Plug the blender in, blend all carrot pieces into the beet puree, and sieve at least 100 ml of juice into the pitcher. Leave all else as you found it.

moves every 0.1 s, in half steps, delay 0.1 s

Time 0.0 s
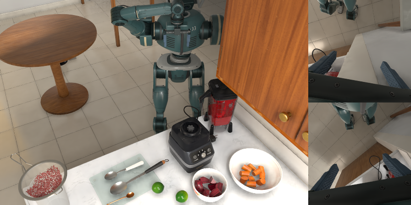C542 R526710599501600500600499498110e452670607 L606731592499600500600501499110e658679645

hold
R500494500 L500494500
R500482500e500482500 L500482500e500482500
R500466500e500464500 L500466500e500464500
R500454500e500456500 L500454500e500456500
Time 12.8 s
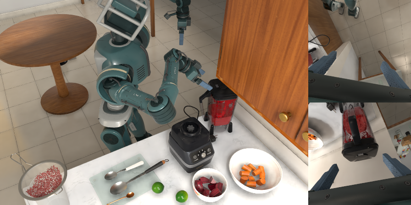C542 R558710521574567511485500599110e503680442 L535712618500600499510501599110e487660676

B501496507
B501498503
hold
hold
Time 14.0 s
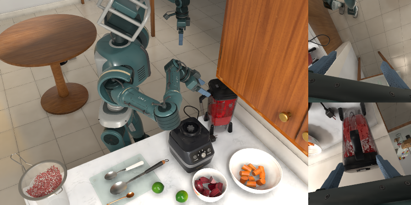C542 R558726522574567511485500599075e508687440 L534712618500600499509501600110e484660674

R499582502
R501570502501500502500
R504564501
R507560502
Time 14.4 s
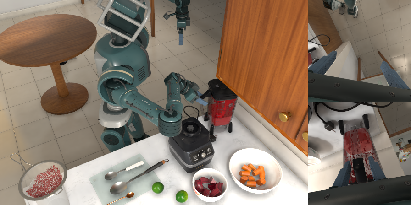C542 R558744522573567511485500599040e511697441 L534712618500600499509501600110e484660674

R513544503
R517526502e506508507
R519512503
R519504503
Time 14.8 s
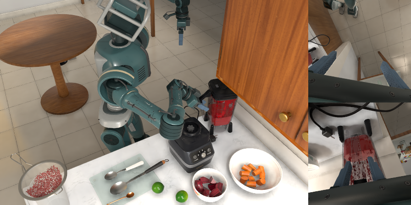C542 R561753522573567511485500599040e512702442 L534712618500600499509501600110e484660674

R511502501
hold
R502500501500500500460
hold
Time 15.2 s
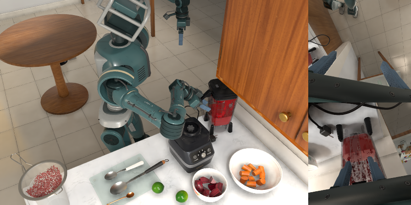C542 R563753523573567511485500599040e513703443 L534712618500600499509501600110e484660674

hold
R502500499
hold
hold
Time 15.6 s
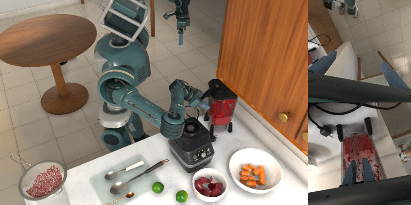C542 R563753523573567511485500599016e513703443 L534712618500600499509501600110e484660674

hold
hold
hold
hold
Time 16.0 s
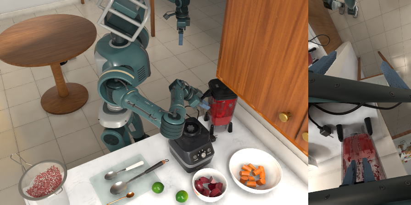C542 R563753523573567511485500599016e513703443 L534712618500600499509501600110e484660674

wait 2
R502488499501500496500
R502476501502498491500
R509470512501494489500
R519468524503490487500
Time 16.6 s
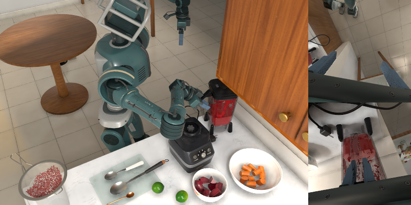C542 R563753523573568511484500599016e513702443 L534713618500600499509501600110e484660674

R525474533502486485500
R523478533501484489500
R517490525502486493500e508498508
R510500514502492493500e505504505
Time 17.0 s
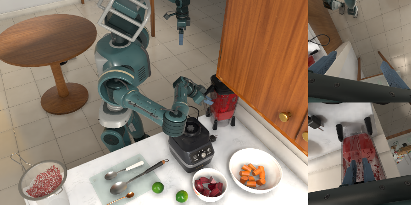C542 R568750529572567519474500597016e515701445 L534712618500600499509501600110e484660674

R501512504499498496500e505508505
R498510501499500498500e503508503
R498502499502500493500e499508498
Re499506498
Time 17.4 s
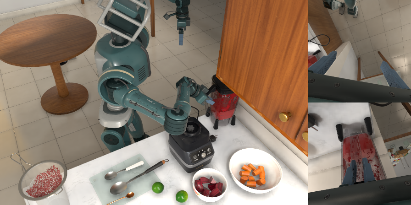C542 R570752531570568521471500596016e516701447 L534712618500600499509501600110e484660674

hold
hold
R500502500500500500532
hold
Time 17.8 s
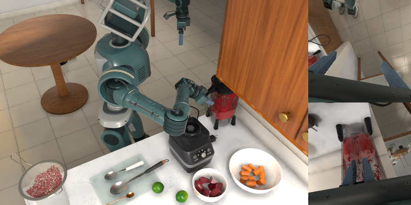C542 R569753531571567522471500596016e516701446 L534712618500600499509501600110e484660674

hold
hold
hold
R498500499
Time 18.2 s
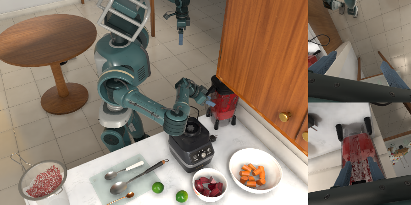C542 R569753531571567522471500596044e516701446 L534712618500600499509501600110e484660674

R489488497
R480474493
R473450493498500507500
R475428492497500513500
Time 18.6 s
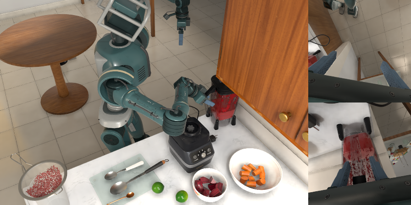C542 R567750530571567522471500596048e515700445 L534712618500600499509501600110e484660674

R480410493496498518500e483430492
R483410490495498522500e482430494
R492436477496498526500e479452491
R500470461495496530500
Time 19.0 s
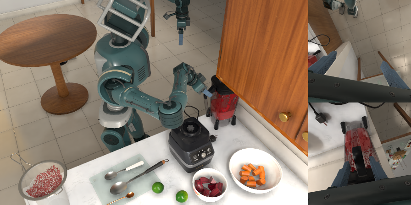C542 R562731528562576521470498595048e511687443 L534712618500600499509501600110e484660674

R507496447496496534500
R509512438497496536500
R510518435495496536500
R510518435495496536500
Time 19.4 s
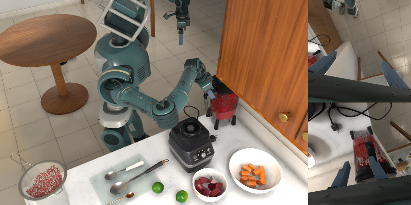C542 R563729517541589520468493594048e506685439 L534712618500600499509501600110e484660674

R510522442495496536500
R509528448493496537500
R507536457493496537500
R505540465495496535500
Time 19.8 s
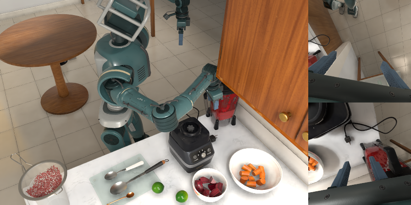C542 R565734504513597518468487594048e507688439 L534712618500600499509501600110e484660674

R503546472495496535500
R503550479495496535500e533516531
R504556484494498531500e536518536
R506560490494498526500e531524533
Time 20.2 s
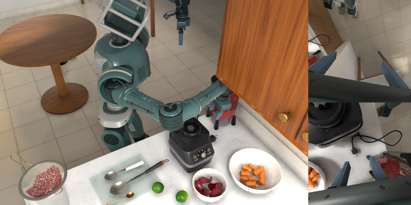C542 R566744497486598515469481593048e513692444 L534712618500600499509501600110e484660674

R505568497497498519500e524528527
R506576500499498511500
R508582506
R509580510
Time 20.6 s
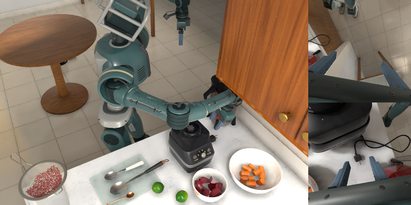C542 R567759496471595512471479593048e519698451 L534712618500600499509501600110e484660674

R506564509
R503544505
R501522504
hold
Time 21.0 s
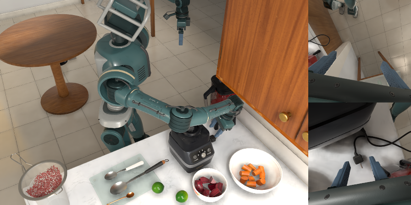C542 R568773498470595512471479593048e521705454 L534712618500600499509501600110e484660674

hold
R500510500499498498496
R501524502498494499500
R497538505497488497500
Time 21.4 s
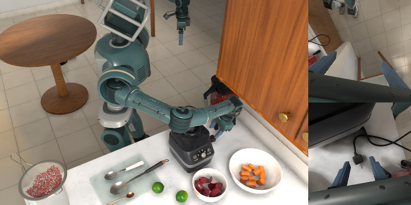C542 R568775498471595512470480593044e521706454 L534712618500600499509501600110e484660674

R497546505497486497500
R499540504497492497500e507510513
R501530502499496498500
R502522499
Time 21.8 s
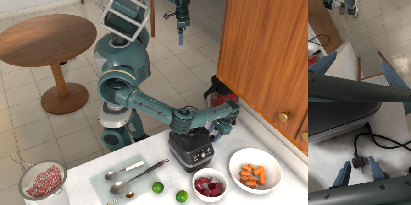C542 R568784499472596507462483591044e523709456 L534712618500600499509501600110e484660674

R499520498
R500510500
hold
hold
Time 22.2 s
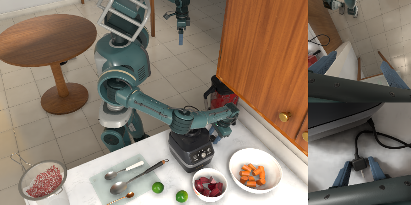C542 R568788499473596507461482591044e523711457 L534712618500600499509501600110e484660674

R500500500500500500471
hold
hold
hold
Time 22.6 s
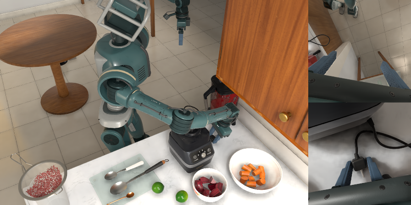C542 R568788499473596507461482591033e523711457 L534712618500600499509501600110e484660674

hold
hold
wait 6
R503492497500502500500
R508480492500506500500
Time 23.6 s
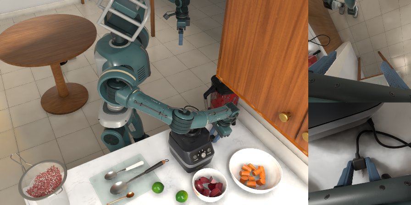C542 R568787499473596507461483591030e523711457 L534712618500600499509501600110e484660674

R526476487497516497500
R543480484496528493500
R553488488496534491500
R556496492496536491500
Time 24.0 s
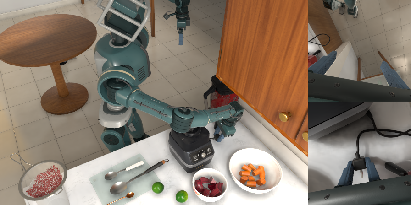C542 R575783496477597509476485596029e523709457 L534712618500600499509501600110e484660674

R558502499496534491500
R559508503496534491500
R557514506494534491500
R552516507496530491500e520504544
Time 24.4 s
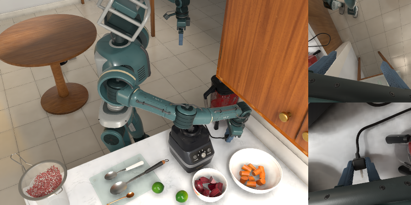C542 R588783496486598510501490599029e526711464 L534712618500600499509501600110e484660674

R530520505497518495500e510506530
R513518501499506496519
R502514499
R500504500500500500500
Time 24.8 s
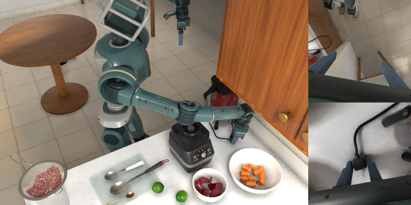C542 R593787497491599510512491599038e529713471 L534712618500600499509501600110e484660674

hold
hold
hold
R499500498499500498500
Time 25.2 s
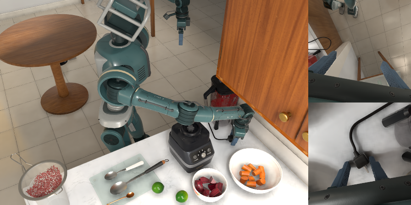C542 R593788497490599510512491599048e529713471 L534712618500600499509501600110e484660674

R501498498498500492500
R501498498496500486500
R499496498494500477500
R498494501492500469500
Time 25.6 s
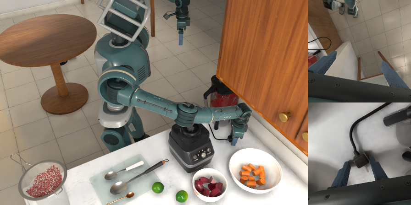C542 R594787496498600508511493599048e528712467 L534712618500600499509501600110e484660674

R498492501491500467500
R500492500491498467500
R500492500491498467500e484474469
R500492500493500467500
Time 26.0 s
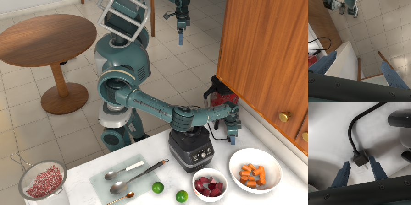C542 R594786496523597500509497600048e523707457 L534712618500600499509501600110e484660674

R498492501495500472500
R498496501495500483500
R500496500
R499500498499500498500
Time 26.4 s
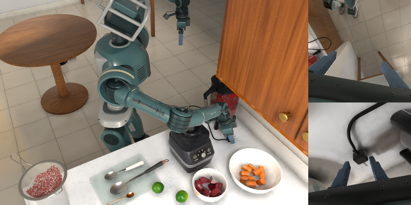C542 R593784497540592497509500600048e520704452 L534712618500600499509501600110e484660674

hold
R500500500
R500500500500498500500
R499500502500494500500
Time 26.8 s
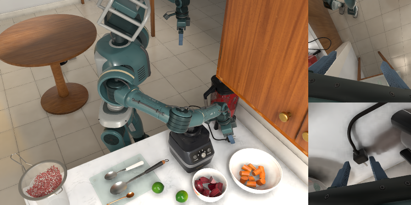C542 R593784496541591497509500600048e520704452 L534712618500600499509501600110e484660674

R497502503500488500500
R495502503501478502500
R491504504501470502500
R491504504501468502500
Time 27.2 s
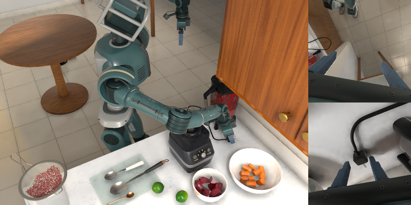C542 R592784497540592502496500600048e519704450 L534712618500600499509501600110e484660674

R491504506501470502500
R493508506500476500500
R495514503500484500500
R498518501e503502503
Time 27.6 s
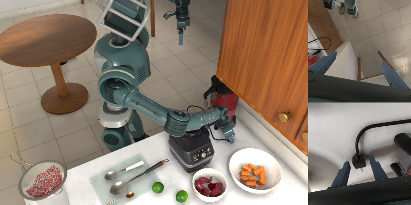C542 R591786498538592510476500597048e517705448 L534712618500600499509501600110e484660674

R500518500
R500510500
hold
hold
R498504501501500502467
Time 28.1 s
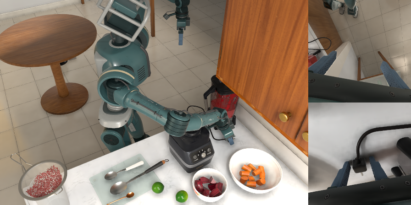C542 R591788498538592510474500597048e518706449 L534712618500600499509501600110e484660674

hold
R499504502
hold
hold
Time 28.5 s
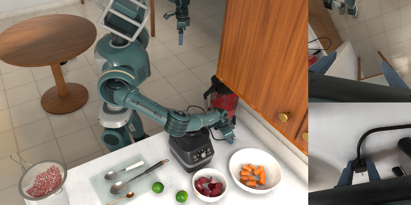C542 R591788498538592510474500597029e518705449 L534712618500600499509501600110e484660674

hold
hold
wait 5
R502488501
R506472500500500500500
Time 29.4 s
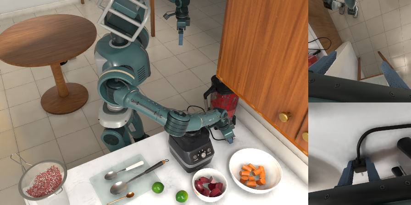C542 R590788498538592510474500597029e518705449 L534712618500600499509501600110e484660674

R511452495496500499500
R513440488491500498500
R520436482484498494500
R527438476475498490500e507456513
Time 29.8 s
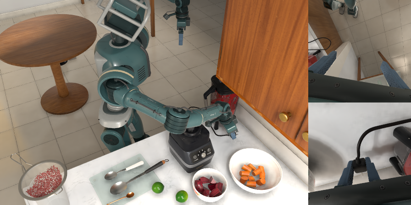C542 R593777496539592506474505596029e517701448 L534712618500600499509501600110e484660674

R530438472468498488500
R530438472466498488500
R530440472466498488500
R531440469465496486500
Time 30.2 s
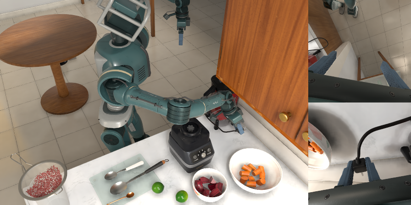C542 R599763490547587486473529592029e519692451 L534712618500600499509501600110e484660674

R531440467465496486500
R531440467466498488500e509466525
R530442463466498488500e506468521
R530444463465496486500e505474519
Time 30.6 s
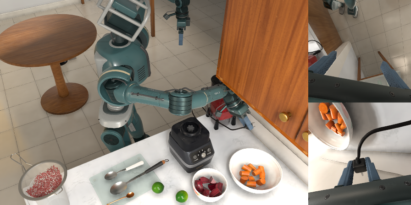C542 R606750483555576465475555580029e521685456 L534712618500600499509501600110e484660674

R529450461465498486500
R528450457465498486500
R530452455466496488500e503500503
R529450453466496488500e502504499
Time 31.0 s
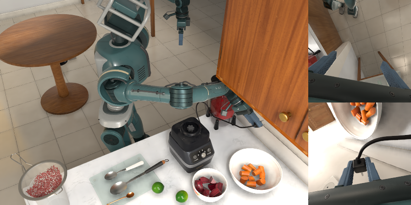C542 R612739474562559448480576562029e522681460 L534712618500600499509501600110e484660674

R529454453465496486500e502506499
R530454455465496486500e501510498
R528454456466498488500e501510498
R528452456465496486500e501510496
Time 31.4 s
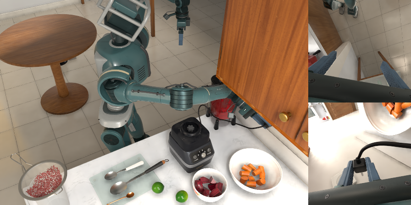C542 R618728464568538437487591540029e522682459 L534712618500600499509501600110e484660674

R528450456463496487500e500514494
R528452456466496488500e500518492
R531454459468496488500e500520494
R530458465470496487500
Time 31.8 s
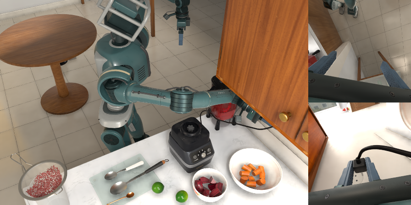C542 R624718455571514432495599515029e522685458 L534713618500600499509501600110e484660674

R534470481477498492500
R539482498486498495500
R536492511493498498500
R531498515
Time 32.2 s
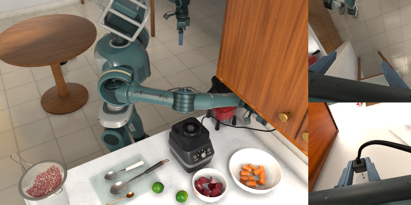C542 R632712451573500431500600500029e525688461 L534712618500600499509501600110e484660674

R517500510
R505500503
hold
hold
R508500508500494500500
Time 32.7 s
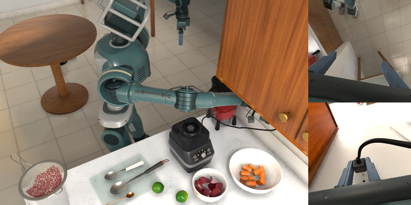C542 R635712453573500431500600500029e527690466 L534712618500600499509501600110e484660674

R514498515498490501500
R516498514498492501500
R518500512500494500500
R517500510
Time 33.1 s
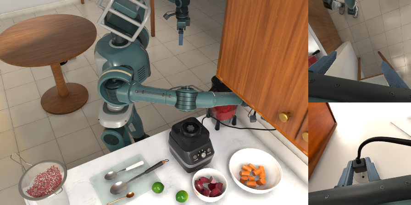C542 R638711456576500435500600499029e528691466 L534712618500600499509501600110e484660674

R515500509
R515500509
R513500509
R510500506
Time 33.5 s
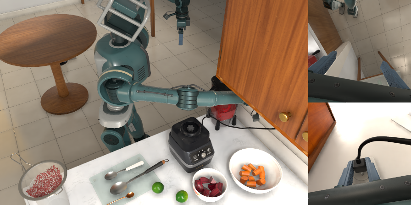C542 R640711457576499435500600500029e529693470 L534712618500600499509501600110e484660674

hold
R505500505
hold
hold
